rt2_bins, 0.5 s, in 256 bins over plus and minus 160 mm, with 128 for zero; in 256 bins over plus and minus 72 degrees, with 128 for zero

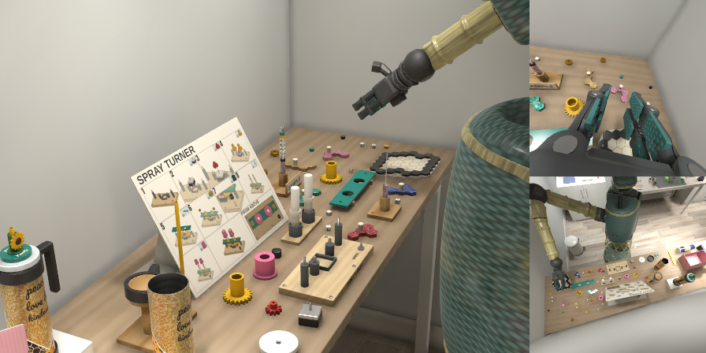R 875 -328 201, 73 15 -67, 21 -98 1, 33. Base. Camera -673 1050 926, 76 -50 -41, -56 -83 -3

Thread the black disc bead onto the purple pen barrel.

0 146 118 56 128 126 125 180 128 128 128
